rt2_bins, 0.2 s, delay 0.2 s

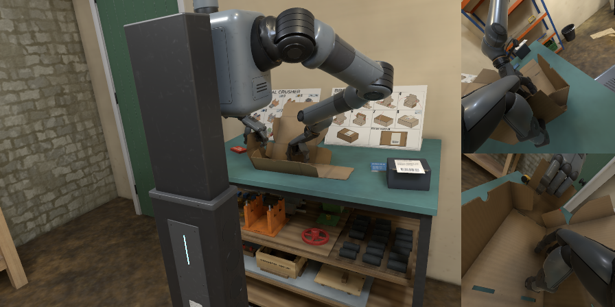R 528 -45 19, 1 0 -100, 26 97 0, 36, tips 17 10 124, 27 81 125, 6 44 67, -13 41 59. L 473 123 90, 0 0 -100, 1 100 0, 29, tips 17 -16 108, 27 -78 108, 6 -44 75, -13 -40 67. Base. Camera -665 -506 482, 79 53 -30, 53 -84 -10

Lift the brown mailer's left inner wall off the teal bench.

0 128 128 128 128 128 128 200 128 128 128 128 128 128 128 128 128 128 128 128 128 149 130 111 129 128 181 128 128 128 128 128 128 128 128 128 128 128 128 128 128 128
